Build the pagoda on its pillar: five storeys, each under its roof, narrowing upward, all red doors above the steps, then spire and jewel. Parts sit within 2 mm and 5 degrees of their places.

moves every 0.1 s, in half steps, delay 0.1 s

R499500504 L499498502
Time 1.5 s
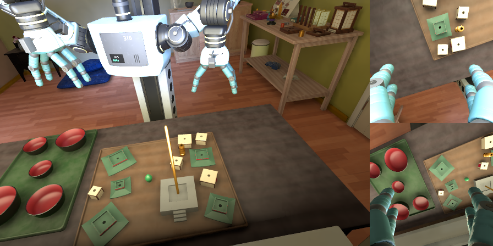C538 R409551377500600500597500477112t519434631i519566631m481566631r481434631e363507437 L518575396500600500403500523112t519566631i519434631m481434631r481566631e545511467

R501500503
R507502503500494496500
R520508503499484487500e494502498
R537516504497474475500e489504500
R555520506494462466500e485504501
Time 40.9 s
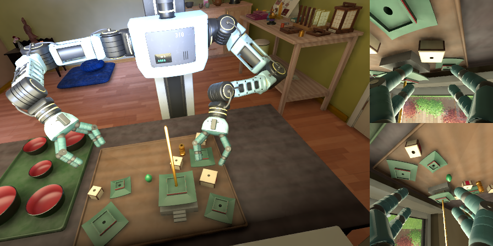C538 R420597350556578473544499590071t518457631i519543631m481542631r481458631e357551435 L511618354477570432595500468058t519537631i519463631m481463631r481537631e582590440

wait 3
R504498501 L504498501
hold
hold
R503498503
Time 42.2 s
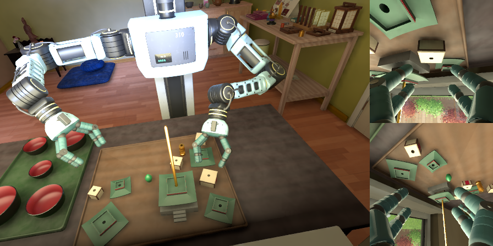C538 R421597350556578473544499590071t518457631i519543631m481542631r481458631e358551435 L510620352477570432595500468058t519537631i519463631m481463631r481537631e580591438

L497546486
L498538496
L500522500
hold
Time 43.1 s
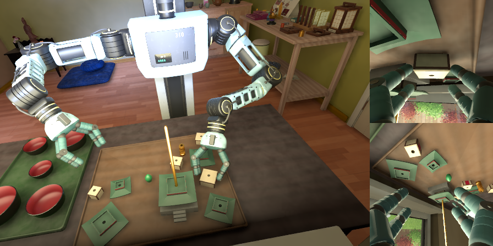C538 R421597350556578473544499590071t518457631i519543631m481542631r481458631e358551435 L509629349477570432595500468053t519534631i519465631m481465631r481535631e578594439

Lt500495500i500505500m500505500r500495500
Lt500501500i500501500m500505500r500495500
L503496503t500497499i500503499m500503499r500497499
L506482505t500493499i500510498m500508498r500492498
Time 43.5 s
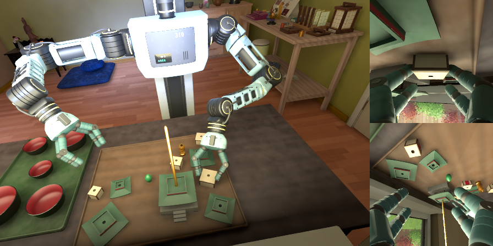C538 R421597350556578473544499590071t518457631i519543631m481542631r481458631e358551435 L509629349476570432595500467048t519531631i519467631m481471631r481529631e578594439

L510464507t500489498i500517497m500514497r500486497
L512434508500504500500t500489498i500518497m500514497r500486497
L510410507500508500500t500487497i500520496m500512497r500488497
L500388503500516500500i500518496m500506498r500494498
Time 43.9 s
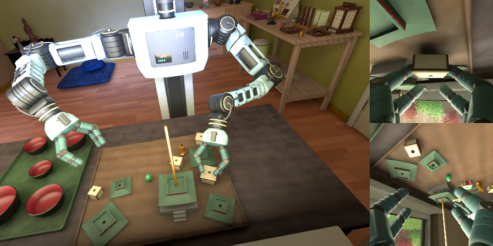C538 R421597350556578473544499590071t518457631i519543631m481542631r481458631e358551435 L510622350476570432594500466044t519529631i519468631m481483628r481517628e581590438

L491376498500522500500t500490498i500515497m500499500r500501500
L484368491500528500500t500492499i500512498m500494502r500506502
L478366488500532500500t500494500i500509499m500491503r500508503
L475366486500534500500t500495499i500508498m500492502r500508502
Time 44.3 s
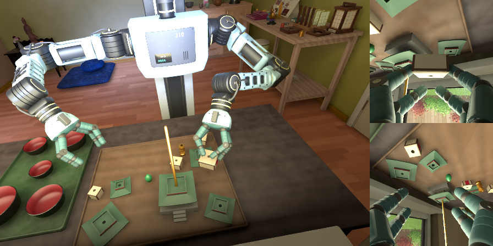C538 R421597350556578473544499590071t518457631i519543631m481542631r481458631e358551435 L509601349467570436589500454045t519529631i519468631m481483628r481517628e582581432

L475366486500534500500t500495499i500508499
L475368486499534501500i500508499m500497501r500504501
L475368486499534501500t500493499i500511498m500501500r500499500
L474370487499534501500t500491498i500515497m500506498r500494498
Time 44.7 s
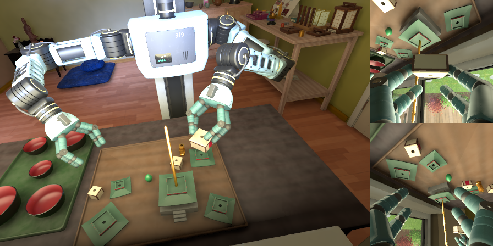C538 R421597350556578473544499590071t518457631i519543631m481542631r481458631e357551435 L504578346455570444578500437045t519529631i519467631m481477630r481523630e578571423

L471374484500536500500t500490498i500516497m500507498r500493498
L458388475500540500500t500491498i500515497m500505499r500495499
L445410466499544501500i500514498m500501500r500499500
L434444459497542500500t500493499i500512498m500498501r500502501
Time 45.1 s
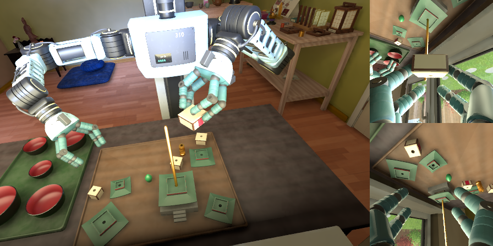C538 R421597350556579473544499590071t518457631i519543631m481542631r481458631e357551435 L497557343443570457561501421045t519529631i519468631m481483629r481517629e568559414

L433476458497538500500t500494499i500510498m500495501r500505501
L445496466497530500500t500495499i500509498m500494501r500506501
L461504475499520501500t500496500i500508499m500495501r500505501
L481504488499510501500t500495499i500510498m500498500r500502500
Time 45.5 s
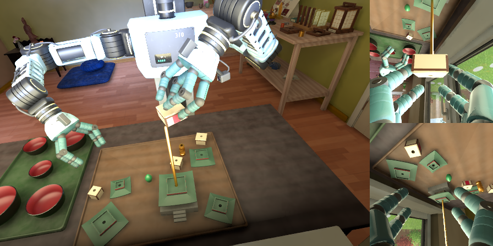C538 R420597350556578473544499590071t518457631i519543631m481542631r481458631e357551435 L486552336435570470542500409045t519529631i519467631m481479630r481521630e555552409

Lt500492499i500514498m500503500r500497500
Lt500490498i500515497m500506499r500494499
Li500516497
L501500501t500491498i500514497m500503499r500497499
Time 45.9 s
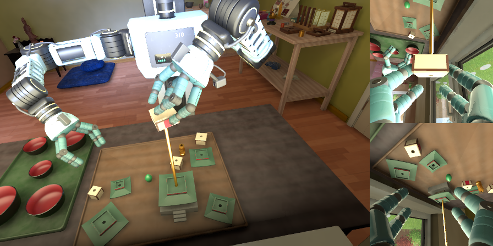C538 R421597350556578473544499590071t518457631i519543631m481542631r481458631e357551435 L484553335434569472539500408045t519529631i519468631m481481629r481519629e553552409

Lt500493499i500512498m500499500r500501500
Lt500495499i500508499m500495501r500505501
L503500503499500501500t500496499i500507499m500493501r500507501
L504502504496500504500m500494501r500506501
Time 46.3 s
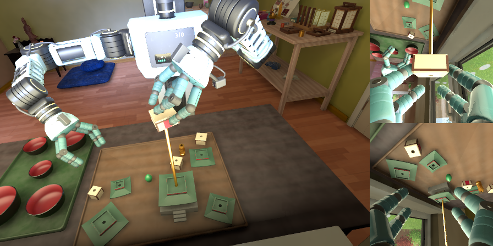C538 R421597350556578473544499590071t518457631i519543631m481542631r481458631e357551435 L484553335434569472539500408045t519529631i519468631m481480629r481520629e553552409

L504504504496500507500t500494499i500510498m500499500r500501500
L504506504495500509500t500491499i500514498m500505499r500495499
L504506504496500510500t500488497i500519496m500510497r500490497
L504510504496500510500r500490498
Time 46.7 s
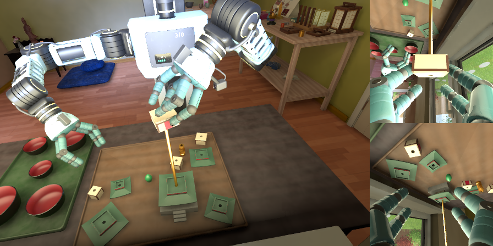C538 R421597350556578473544499590071t518457631i519543631m481542631r481458631e357551435 L484554335431566470539500408045t519529631i519468631m481479629r481521629e555556410

L503514503t500490498i500517497m500504499r500496499
L503522503t500492499i500514498m500498501r500502501
L501528501t500494499i500511498m500494502r500506502
L502538504t500495499i500509499m500493502r500508502
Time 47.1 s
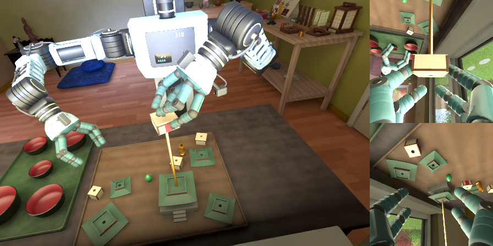C538 R421597350556578473544499590071t518457631i519543631m481542631r481458631e357551435 L485557335429563469540500408045t519529631i519468631m481484628r481516628e557559410

L503552503t500496500i500507499m500493502r500507502
L503568503499502501500m500495501r500506501
L503584503499508501500t500494499i500510498m500499500r500501500
L503596503500516500500t500493498i500512498m500503499r500497499
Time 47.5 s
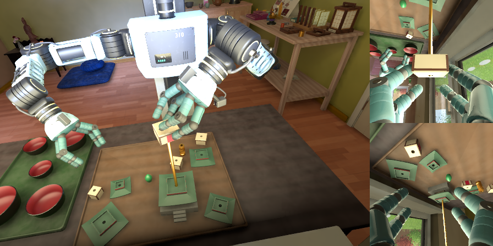C538 R421597350556578473544499590071t518457631i519543631m481542631r481458631e357551435 L485566335428563470539500408046t519529631i519468631m481477630r481523630e558566412

L503600500500520500500t500492498i500513498m500504499r500495499
L503602500500522500500m500504499e486528503
L503602500500524500500
L504602501500524500500i500512498m500501500r500499500
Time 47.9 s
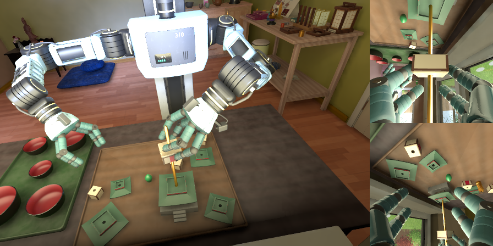C538 R421597350556578473544499590071t518457631i519543631m481542631r481458631e357551435 L485584334425562478528500404045t519529631i519468631m481480629r481519629e557572413

L504600501500524500500t500494499i500511498m500499501r500501500
L503598500499522499500m500498501r500502500
L503588500499518499500t500495499i500510498m500497500r500503500
L503576500499514499500i500509498m500497500
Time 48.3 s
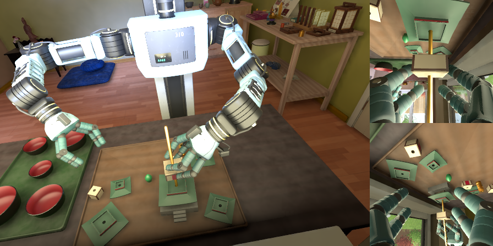C538 R420597350556578473544499590071t518457631i519543631m481542631r481458631e357551435 L485602334422562489513500401045t519529631i519467631m481480630r481520629e550576413

L503556503m500498500
L503538503501504499500t500493499i500513498m500502500r500499500
L503526503t500492498i500515497m500505499r500496499
L503518503t500491498i500516497m500506499r500495499
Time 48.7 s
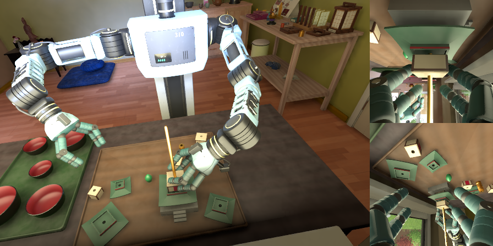C538 R421597350556578473544499590071t518457631i519543631m481542631r481458631e357551435 L485612334422562494508500400045t519529631i519467631m481479630r481521629e546576412

L503510503499500499500i500515497m500503499
L503504503t500493499i500514498m500501500r500499500
Lt500494499i500512498m500497501r500502501
Lt500495499i500510498m500496501r500504501
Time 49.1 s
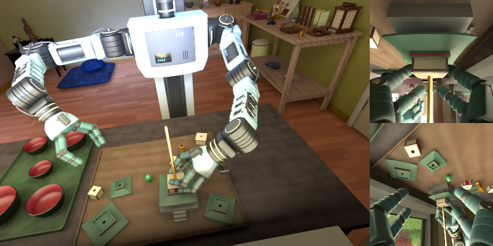C538 R421597350556578473544499590071t518457631i519543631m481542631r481458631e357551435 L485613334422563494508500400045t518529631i519467631m481482629r481518629e546576412

Lt500496500i500509499m500495501r500505501
Rm500499500r500501500 Lt500497500i500506500m500497501r500503501
Rt500503500i500494500m500493500r500507500 L503498503t500499500i500502500m500501500r500499500
Ri500497500m500498500r500502500 Lt500501500i500499500
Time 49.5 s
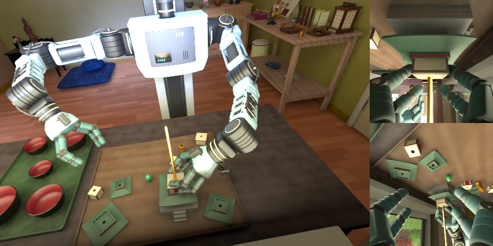C538 R421597350556578473544499590069t518457631i519543631m481541631r481459631e358551435 L485614334423563494508500400046t518529631i519467631m481478630r481522630e546576412

Rt500504500i500494500m500493500r500507500 Lt500503500i500497500m500499500r500500499
Rt500501500i500500499m500502500r500499500 L503494503t500505500i500495500m500496500r500504500
Ri500501500m500502500r500498500 L507484504t500511500i500489500m500484501r500516501
L519474503t500507500i500493500m500484501r500516502
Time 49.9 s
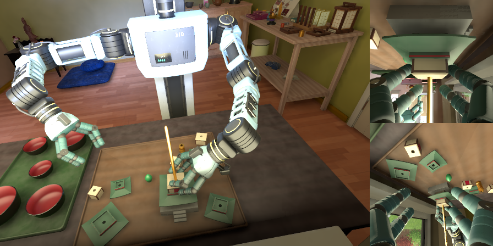C538 R421597350556578473544499590063t518460631i519539631m481539631r481461631e357551435 L485613334423563493508500400057t518535631i519462631m481475630r481525630e547576413

Ri500501500 L544468508i500499500m500487501r500514501
L571466511
L597470521501494499500m500496500
R503500500499502501500 L609474535501486496500m500498500e599520539
